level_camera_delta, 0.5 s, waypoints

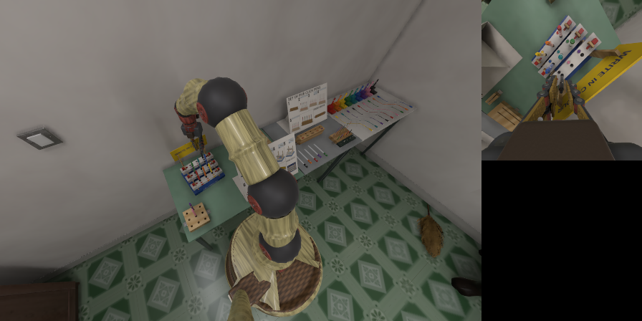R -239 724 592, 2 100 0, -99 2 11, 20. Camera 969, 0 82 57, 100 0 0

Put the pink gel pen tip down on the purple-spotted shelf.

R500456495500500500500
